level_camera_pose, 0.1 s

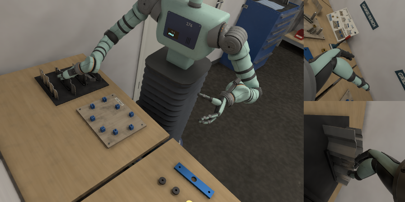R -354 790 962, -51 64 57, -74 0 -67, 15, tips 13 27 104, 18 54 105, 3 56 105. L 272 531 571, -99 -8 -7, -3 -39 92, 81, tips 13 10 103, 18 -89 104, 3 -89 105. Base. Camera 854, 11 68 73, 99 -17 0
R412697491449564557426500433015t500500500i500500500m500500500 L568633393401492493497461592081t500500500i500500500m500500500 B500500500

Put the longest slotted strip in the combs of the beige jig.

R411700491448564557426500433011t500500501i500497500m500496501
